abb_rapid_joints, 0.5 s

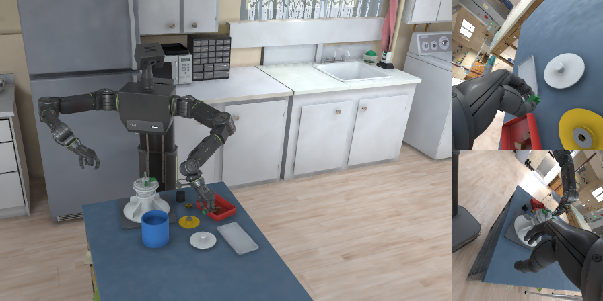R joints 97 48 -97 91 127 -70 -64, 504 -149 203, 0 0 -100, -17 98 0, 44, tips 13 11 105, 20 68 105, 6 68 105, -8 33 56, -18 33 50. L joints 97 50 -119 84 58 -76 101, 583 400 90, -7 6 -100, -52 -85 -1, 7, tips 13 -29 104, 19 -48 105, 6 -49 105, -8 -33 51, -17 -33 46. Torso joints 764. Base. Camera 2196 638 1202, -89 -9 -45, -12 99 4
T_ROB_R: MoveAbsJ [96.7,47.8,-96.6,90.6,127.2,-69.7,-64.1], vmax, fine, tool0;
T_ROB_R: g_MoveTo 44.0;
T_ROB_R: Set_thumb [12.6,11.1,104.7];
T_ROB_R: Set_index [19.8,67.5,105.1];
T_ROB_R: Set_middle [5.8,68.0,105.4];
T_ROB_R: Set_ring [-8.4,33.4,55.7];
T_ROB_R: Set_little [-18.0,32.8,49.8];
T_ROB_L: MoveAbsJ [97.2,50.3,-118.9,84.5,58.4,-76.2,100.8], vmax, fine, tool0;
T_ROB_L: g_MoveTo 7.2;
T_ROB_L: Set_thumb [12.7,-28.6,103.6];
T_ROB_L: Set_index [19.4,-48.2,104.8];
T_ROB_L: Set_middle [5.7,-48.6,104.8];
T_ROB_L: Set_ring [-8.5,-33.3,51.4];
T_ROB_L: Set_little [-17.5,-33.0,46.4];
Set_torso [763.9];
Set_base [0.0,0.0,0.0];

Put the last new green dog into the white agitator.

T_ROB_R: MoveAbsJ [96.8,47.8,-96.6,90.6,127.2,-69.7,-64.1], vmax, fine, tool0;
T_ROB_R: g_MoveTo 43.8;
T_ROB_R: Set_thumb [12.6,11.5,104.6];
T_ROB_R: Set_index [19.8,67.6,105.1];
T_ROB_R: Set_ring [-8.4,33.3,55.7];
T_ROB_R: Set_little [-17.9,32.9,49.5];
T_ROB_L: MoveAbsJ [117.3,39.0,-127.0,104.7,69.8,-79.3,104.0], vmax, fine, tool0;
T_ROB_L: g_MoveTo 0.0;
T_ROB_L: Set_thumb [14.4,-43.5,98.2];
T_ROB_L: Set_index [18.8,-40.7,102.2];
T_ROB_L: Set_middle [4.6,-42.2,102.1];
T_ROB_L: Set_ring [-8.4,-34.2,48.8];
T_ROB_L: Set_little [-17.8,-33.0,43.7];
